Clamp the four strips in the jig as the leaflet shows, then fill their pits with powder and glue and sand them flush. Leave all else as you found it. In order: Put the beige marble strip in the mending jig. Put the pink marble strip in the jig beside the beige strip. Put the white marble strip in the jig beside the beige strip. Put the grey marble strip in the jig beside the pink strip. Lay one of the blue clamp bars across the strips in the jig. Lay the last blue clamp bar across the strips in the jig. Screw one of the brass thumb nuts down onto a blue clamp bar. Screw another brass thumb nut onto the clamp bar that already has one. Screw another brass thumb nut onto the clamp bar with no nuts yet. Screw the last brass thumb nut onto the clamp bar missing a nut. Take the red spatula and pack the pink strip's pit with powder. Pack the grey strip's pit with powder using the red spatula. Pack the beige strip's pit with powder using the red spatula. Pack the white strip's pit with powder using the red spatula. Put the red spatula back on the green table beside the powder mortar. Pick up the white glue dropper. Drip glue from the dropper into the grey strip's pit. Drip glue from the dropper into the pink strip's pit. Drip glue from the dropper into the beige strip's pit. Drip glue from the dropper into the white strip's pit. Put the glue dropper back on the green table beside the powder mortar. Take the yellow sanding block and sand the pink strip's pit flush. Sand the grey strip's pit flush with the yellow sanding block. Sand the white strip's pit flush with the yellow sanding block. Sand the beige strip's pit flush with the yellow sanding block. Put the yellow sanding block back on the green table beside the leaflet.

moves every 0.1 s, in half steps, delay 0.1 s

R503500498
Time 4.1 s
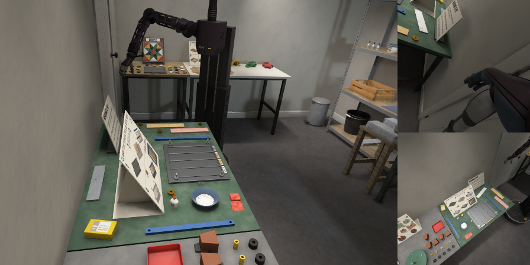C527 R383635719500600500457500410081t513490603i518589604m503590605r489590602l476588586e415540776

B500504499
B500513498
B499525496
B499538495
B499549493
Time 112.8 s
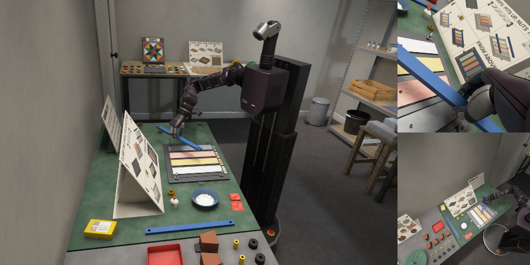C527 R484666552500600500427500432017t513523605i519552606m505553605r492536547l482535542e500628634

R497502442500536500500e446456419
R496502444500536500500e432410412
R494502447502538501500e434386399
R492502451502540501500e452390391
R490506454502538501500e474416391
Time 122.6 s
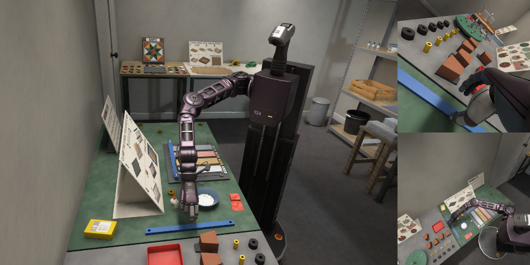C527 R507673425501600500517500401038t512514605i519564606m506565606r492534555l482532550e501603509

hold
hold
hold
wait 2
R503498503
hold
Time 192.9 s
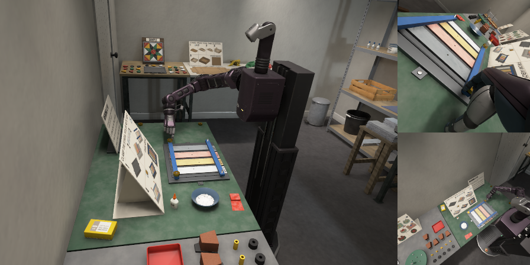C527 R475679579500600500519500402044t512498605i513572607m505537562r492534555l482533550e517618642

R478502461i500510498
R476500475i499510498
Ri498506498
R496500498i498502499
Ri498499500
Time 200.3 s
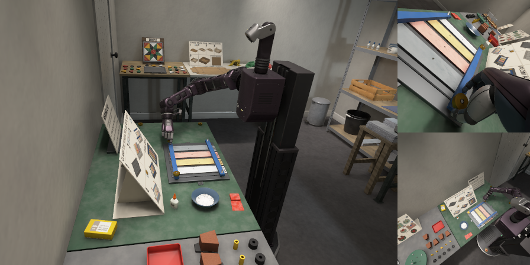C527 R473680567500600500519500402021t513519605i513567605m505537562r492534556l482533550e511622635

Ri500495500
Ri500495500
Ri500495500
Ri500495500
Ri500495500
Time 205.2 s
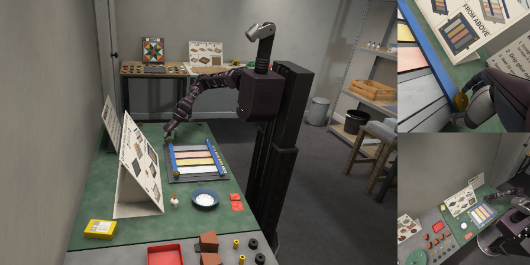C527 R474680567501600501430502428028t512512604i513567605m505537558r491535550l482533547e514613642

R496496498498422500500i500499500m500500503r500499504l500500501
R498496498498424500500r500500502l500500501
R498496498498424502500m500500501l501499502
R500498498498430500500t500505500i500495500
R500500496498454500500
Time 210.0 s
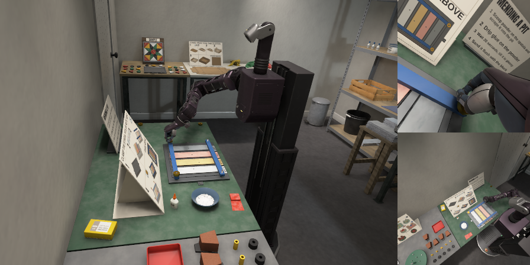C527 R473680564500600499400500496000t523548595i516546604m505538553r491536547l482535543e512625633

R503488530t491466509i498519501m500498507r501498507l500499504
R499488530504484500500t492471507i498520501m500500506
R495492526504442500500t495485502i495518500r500500504l500500501
R499500506502406500500t498494500i496508499l501499503e519446550
R500500496500390500500t499498500i498500500m500500501
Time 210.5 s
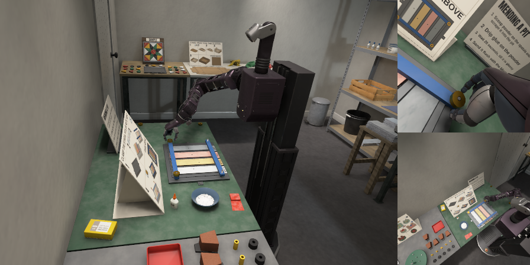C527 R474678569501600501402501480025t513515605i514568605m505536561r492534554l482534548e514621638

R503498494500392500500i500496500l500500501
R500496498498408500500e485440508
R498496500498420500500i501497500
R498498500498426500500
R498498498498428500500
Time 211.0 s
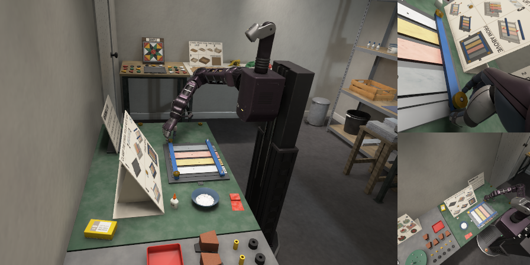C527 R474679568500600501457501410026t512513605i513566605m505536562r492534556l482533550e511605641

R498498498500428500500
R500496498498436500500t500505500i500495500
R504498496498460500500
R502500496t500505500i500495500
R502502498t500505500i500501500
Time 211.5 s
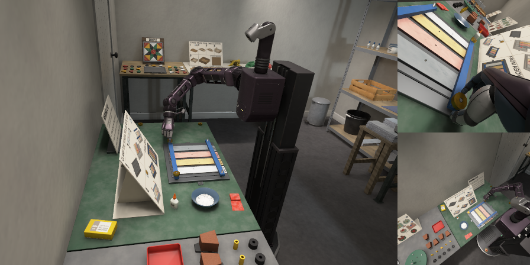C527 R474679568499600500504500400020t513517605i513562605m505536562r492534556l482533550e507606638

R502502498t500505500i500501500
Rt500505500
Rt500505500
Rt500505500
Rt500505500
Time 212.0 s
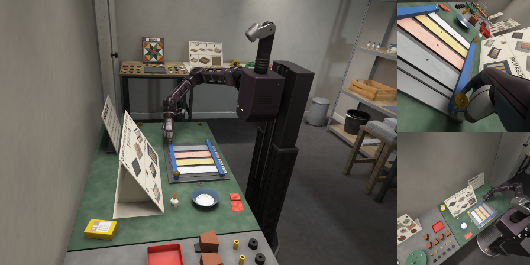C527 R474679568500600500504500400014t513523605i513563605m505536562r492534556l482533550e507607638

Rt501509497i501490498
Rt502521492i503478494m500500498r500500497l501500498
R502498498500508500500t503527488i504473491m500500497
R502498498500536500500t502525489i503475492
R502500500500562500500m500500497r500500498l500500498e518490522
R504498498500570500500t503528488i502472490m500500497r500500498e522500522
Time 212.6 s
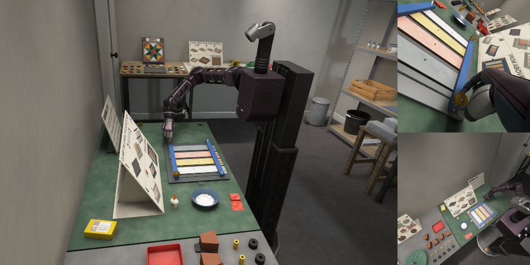C527 R474679568500600500488500401010t512526604i514560605m505536559r492534553l483533548e509605640

R502498498500570500500t506524490i503476492r500500498l500500498
R498498500500574500500t510529487i504471489m500500497r500500498l500501498
R498500500500582500500t513532484i503468486r500500498
R498498500500582502500t515534481i503466484m500500498r500500498l500501498
R502500500500500500500t518535482m500500498r499500498
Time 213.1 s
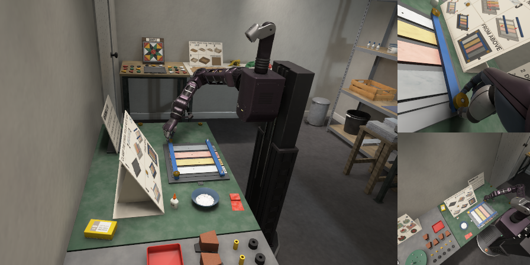C527 R474679567501600500431501428008t502527603i515559605m505537555r492534550l482534545e514613642

R502500500t521534481m500501498r499501498
Rl500501499
hold
Rt520535480i503467484r500501499
Rt519534482
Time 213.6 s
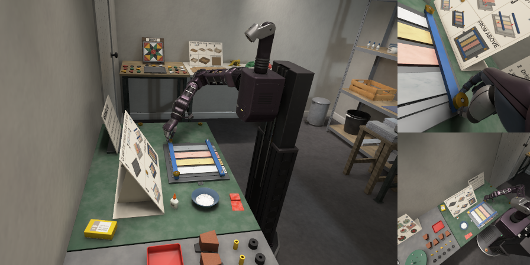C527 R474679568501600500436500423008t504527603i516559605m505537553r491535548l482535543e513610643

R500498498t511517494i500484495
R496498496t500501500i501500500r500499500
R494496495t500498500i501503500
Rt501497500i501505501
R498496496t504487500i500510501m500499503r500500502l500499501
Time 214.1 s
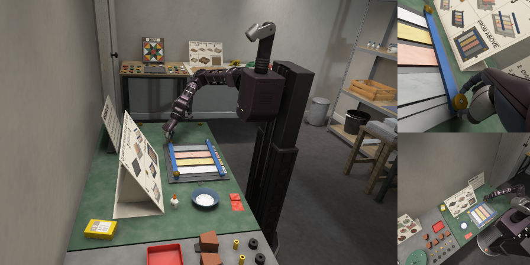C527 R473679567501600500436501423014t503523604i516561605m505537553r492535547l482535543e513610642

Rt507487500i498508500m500500505r500499505l500498504
Rt508490500i497502499m500500505r500500504l500499503
Rt505498501i497498500m500500505r500500502l501498503
Rt503501501m500500504r500500502l501499503
R502496498i499499500m500500503l501499503
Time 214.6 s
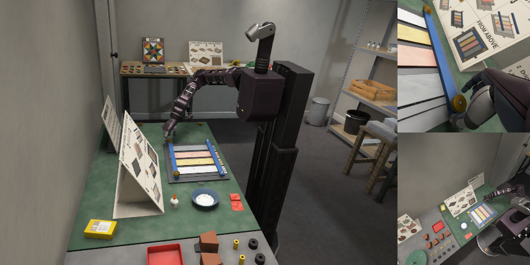C527 R473678567501600500436501423028t511511604i513567605m505537560r492534552l482533547e513610642

R502476498t501501500m500500502
R498458504500502500500t501500500i500501500r500500502
R479448524500510500500i500501500l500500501
R461450546500518500500t500499500i500502500r500500502
R440466568500526500500i500501500
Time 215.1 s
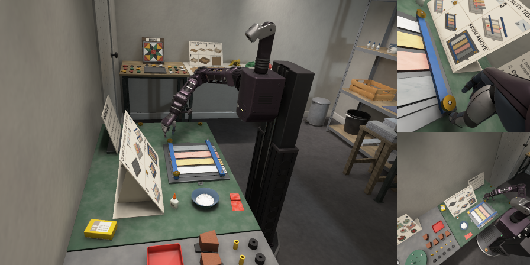C527 R469669572501600500431501427027t513512605i513567605m505537562r492534555l482532550e515605645

R431484581502532500500t500499500
R426496587502532500500
R426498587500532502500
R427502585500532502500e504490504
R426506587502532502500e494490497
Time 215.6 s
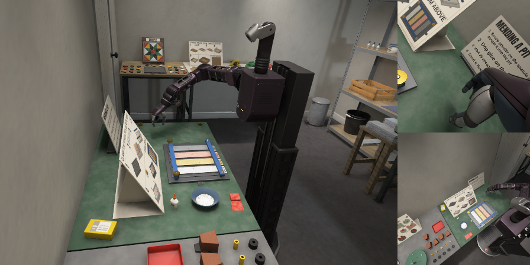C527 R453667591501600499415501447028t512512605i513568605m505537562r492534555l482532550e518603648

R427508585502532502500e487498491
R426512587502532500500
R429516585502532500500
R429518585502532502500
R431520581502532502500
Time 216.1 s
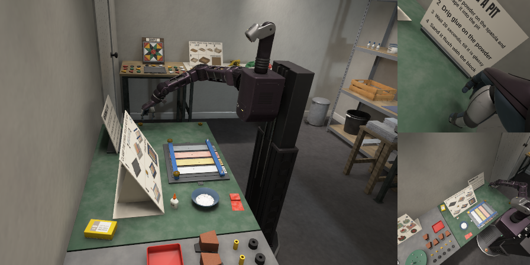C527 R433671614501600500404501473028t512512605i513568605m505537562r492534555l482532550e514603645

R438518572502528502500
R452516555502522500500
R468512537502516500500
R486506517
hold
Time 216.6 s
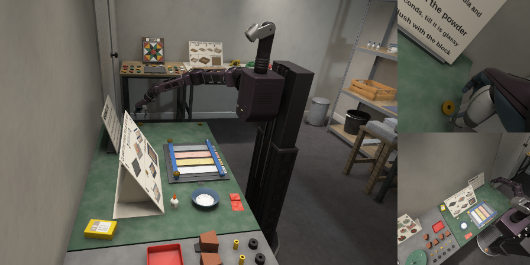C527 R421675629501600500400501493028t512512605i513568605m505537562r492534555l482532550e507608637

hold
hold
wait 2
R500498496
hold
hold
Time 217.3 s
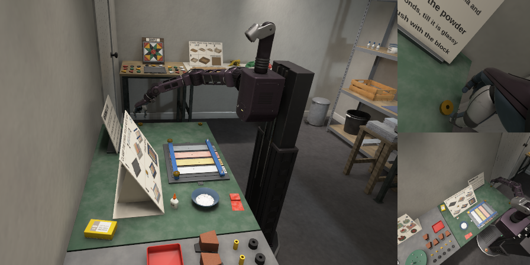C527 R420675629501600500400501493028t512512605i513568605m505537562r492534555l482532550e506608636

hold
R504516498
R504536500500500502500
R504552500
R502554498
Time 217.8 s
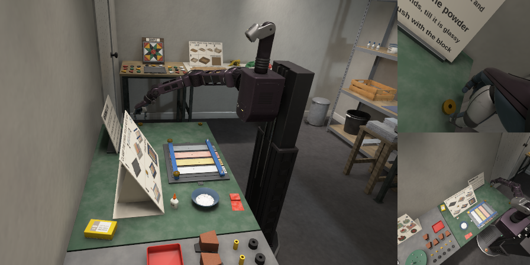C527 R420678629500600500400501493028t512512605i513568605m505537562r492534555l482532550e506610635

R502544498
R502530498
hold
R502502498
R502498498
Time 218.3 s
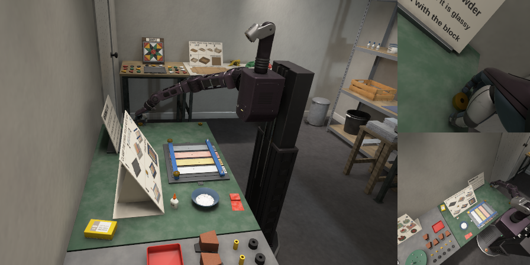C527 R420688629500600500400500493028t512512605i513568605m505537562r492534555l482532550e504617630

Rt500505500i500495500
hold
Rt500505500i500495500
Rt500504500i500494500
Rt500504500i500494500
Rt500504500i500494500
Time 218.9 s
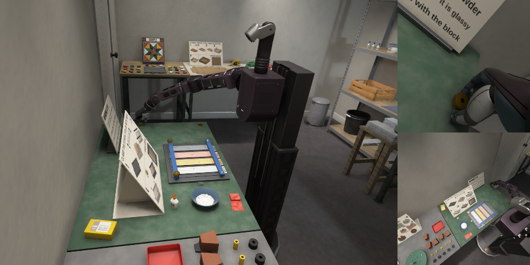C527 R420688629500600500400500493020t513517605i513562606m505537562r492534555l482532550e504617629

Rt500504500i500494500
Rt500501500i500497500
Rt500507498i501491497m500500499r500500499
Rt501514496i502485495m500500497r500500497l500500498
Rt502519495i503482494l501500498
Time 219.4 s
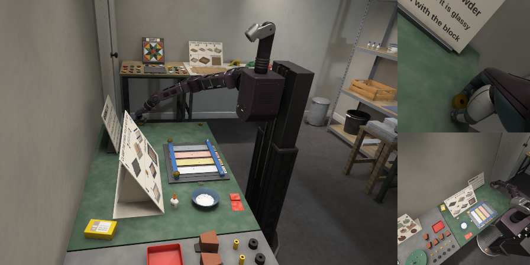C527 R420688629500600500400500493015t512519605i513556605m506537562r492534555l482532550e504617629

Rt502519495i503484495m500500497
Rt502519495i503483495m500500497r500500498l501501498
Rr500500498
Ri502483494m500500497r500500498l500500498
hold
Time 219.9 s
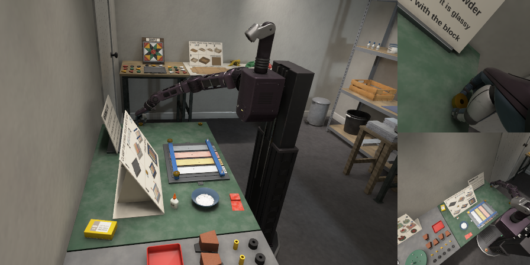C527 R420688629500600500400500493013t512520604i513556605m506537557r492534552l483533547e504617629

Rm500500498r500500498l500500498
R502494498m500500498r500500498
R502478498
R502458498
R504436498m500501499r500501499l500501499e510456533
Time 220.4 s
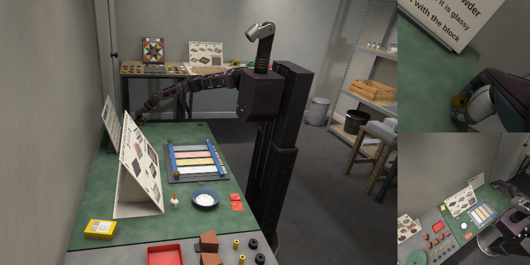C527 R420687629500600500400500493014t512520604i513555605m506537554r492534549l482533544e504616630

R504424498e510450533
R504432498
R502450498
R502474498t503519495r500501499l500501499
R502488498
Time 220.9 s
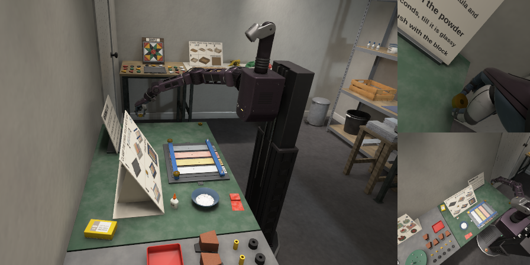C527 R420672629500600500400500493014t512520604i513555605m506538553r492535548l482534544e507607637

hold
hold
hold
B498502500
B493506500
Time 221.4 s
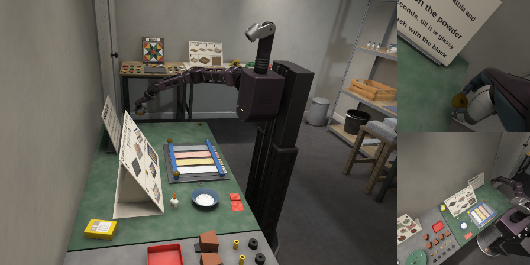C527 R420671629500600500400500493014t513520605i513555605m506538553r492535547l482535543e507606637

B485512500
B477518500
B469524500
B463530500
B457535500
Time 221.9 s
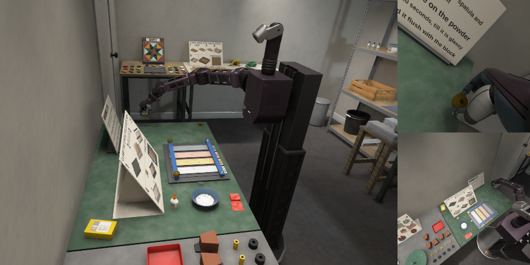C527 R433671623500600500400500493014t513520605i513555605m506538553r492535547l482535543e522606630

B452539499
B448541499
B446543499
B445544500
B446544500
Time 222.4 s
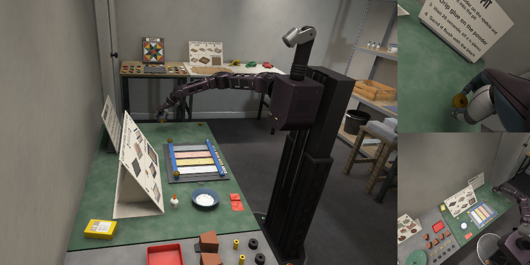C527 R460671609500600500400500493014t513520605i513555605m506538553r492535547l482535543e547606618

B447542500
B450540499
B454537499
B458534499
B464529500
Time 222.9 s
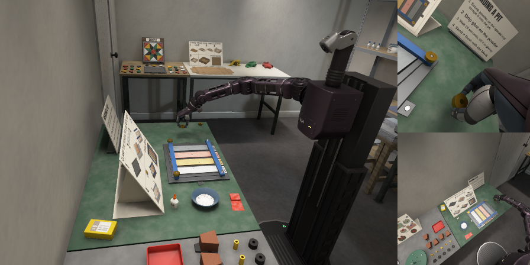C527 R491671594500600500400500493014t513520605i513555605m506538553r492535547l482535543e577606602

B471523500
B479516500
B487510500
hold
hold
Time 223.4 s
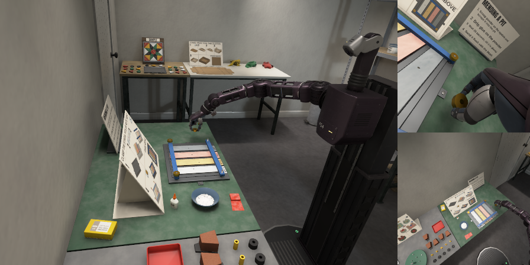C527 R508670586500600500400500493014t513520605i513555605m506538553r492535547l482535543e594606593

R500500496 B500500500
R517498490500496500500
R538492482500494500500
R559490474500490500500
R574492467500486500500
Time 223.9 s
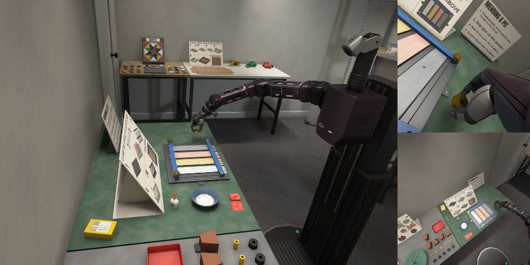C527 R512670583500600500400500490014t513520605i513555605m506538553r492535547l482535543e598604599

R574502467500486500500
R563512470500488498500
R540524482498492498500
R517528492
R504520498
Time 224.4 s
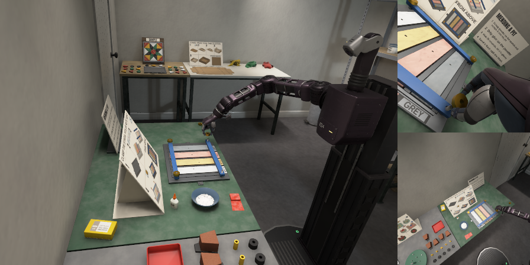C527 R525672578500600500402500481014t513520605i513555605m506538553r492535547l482535543e606603605

hold
hold
hold
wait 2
R502502498
R502504498
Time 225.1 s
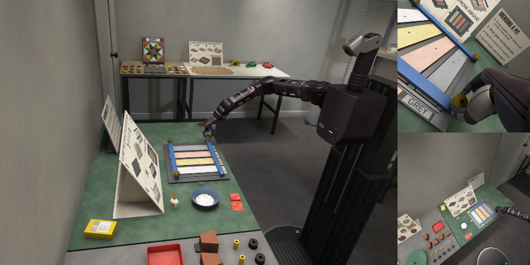C527 R526675578500600500402500481014t513520605i513555605m506538553r492535547l482535543e606604605

R502504498
R502504498
R502504498
R502506498
R502506498
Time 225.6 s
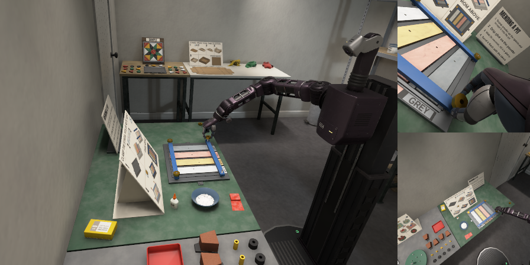C527 R526677578501600500402500481014t513520605i513555605m506538553r492535547l482535543e605605604

R502508498
R502510496
R502510496
R502506498
R502498498
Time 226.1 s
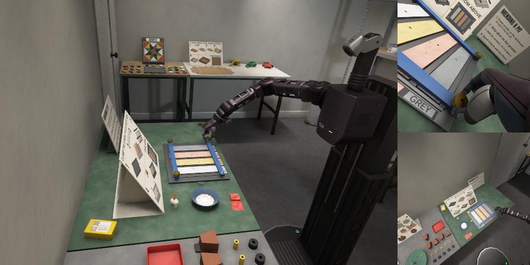C527 R526679578500600500402500481014t513521605i513556605m506538553r492535547l482535543e605606604

hold
hold
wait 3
R506500497502500500500t501516496i502486496r499501500
R514500497t501507499i501494499r500501500
R524500500t500499500i500501500r500499500
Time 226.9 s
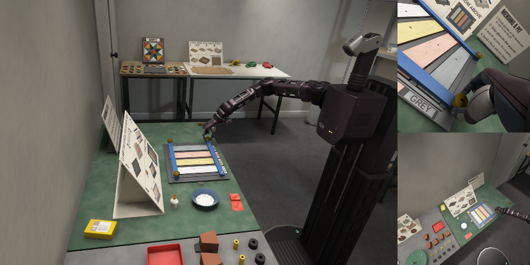C527 R526679578500600500402500481013t513522604i513557605m506538553r492536547l482535543e605606604

R534502505t501495500i501501499r500499500
R540502520500500500500t500492500i501500499
R543502535t500485500i501504499m500499503r500500502l500499503
R547502535t500479500i501509500m500500505r500499503
R552502522t500483500m500500505l500499505
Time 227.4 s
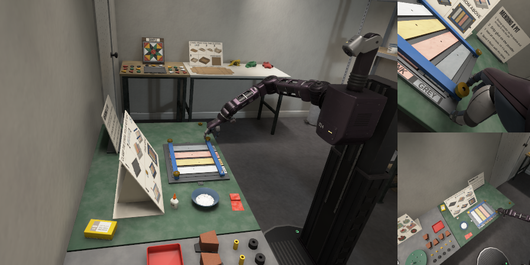C527 R533679582499600500402499480035t513512605i512582604m506537555r492535548l482534544e610604608

R551500493m500500505r500499505
R539498470i503493503m500499504
R517500455i504493502m500499503l500500501
R493500453r500500502l500500501
R473500469i500499500m500500501
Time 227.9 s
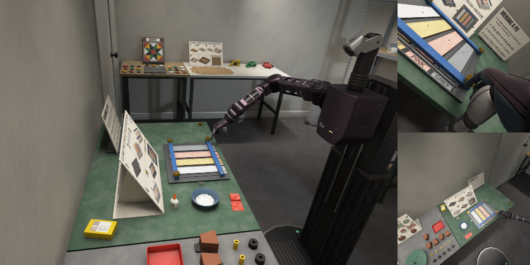C527 R541679577500600500402500481047t513498604i514579606m506536561r492534554l481534548e615603611

R461500484l501499502
R463498506r500500501
R467498525i498505499
R486498537i498505498
R508500543i497503498
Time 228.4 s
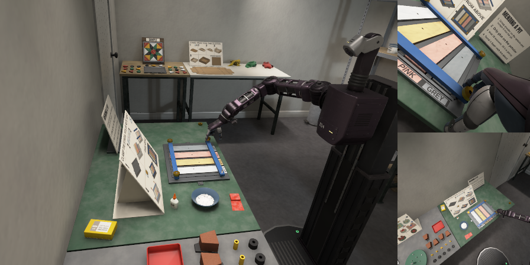C527 R533679578500600500402500480049t513498604i515581606m506537562r492534556l482533550e610605607

R531500535i497499499
R544498519i497495501
R547498495i499491502
R541498476i502489503
R525498474i503491502
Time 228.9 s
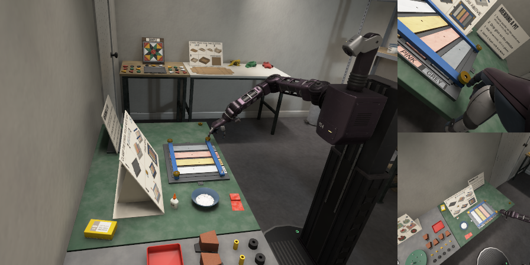C527 R540679583500600500402500481049t513498604i509583604m506537562r492534556l482533550e616603611

Ri503496502
Ri501501500
Ri501503500
hold
hold
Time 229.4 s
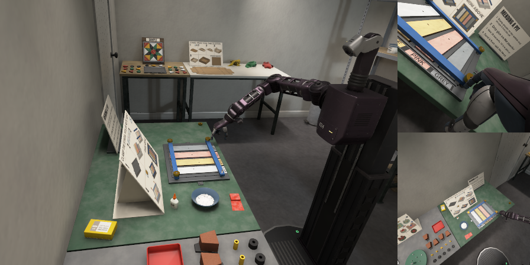C527 R542679581500600500402500481048t513498604i513580605m506537562r492534556l482533550e617603612

R496500479
R487500467
R473500467
R462498482
R459498504
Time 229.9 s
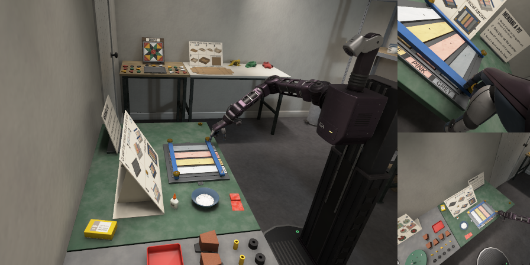C527 R538679576500600500402500480047t513498604i513578606m506537562r492534556l482533550e614604610

R469500525i499502499e483498490
R488500537i498503499e496492500
R508500543i497502499
R531500533
R545500517i498495501
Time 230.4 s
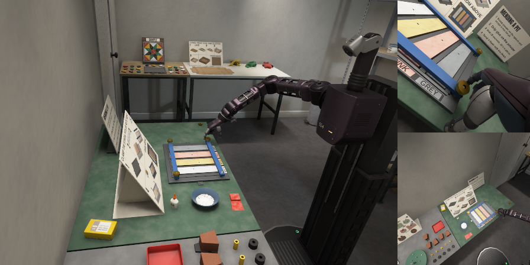C527 R534679583500600500402500480052t513498604i512588603m506537562r492534556l482533550e612603609

R547498493i500492502
R539498472i502490503
R518500458i503492503
R497500453i504496501
R475502467i502500500
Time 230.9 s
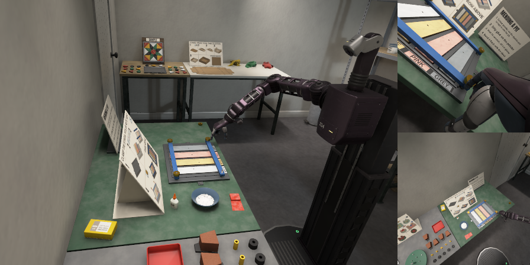C527 R540679577500600500402500481046t513498604i512577606m506537562r492534556l482533550e615603611

R463502484i501503499
R461500506i500504499
R469498523i499505499
R488498537i498505499
R508498541
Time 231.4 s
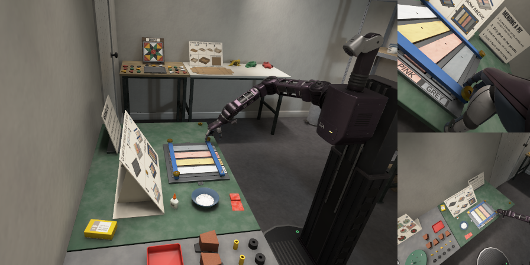C527 R532679579500600500402500480049t513498604i515583605m506537562r492534556l482533550e610605607

R531498533i497499500
R544500519i497495501
R547500495i499491502
R541498472i501489503
R520500458i503491503
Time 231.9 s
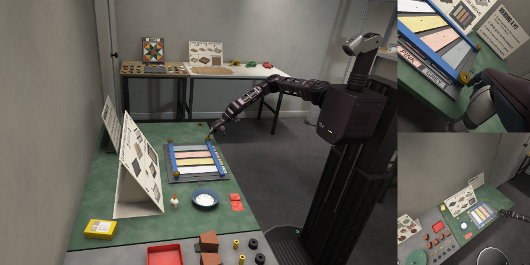C527 R540679582500600500402500481048t513498604i509580605m506537562r492534556l482533550e616603611

R497500453i503496501
R475500467i502501500
R463500484i501503499
R461500506i500504499
R467500525i499507499e483496490
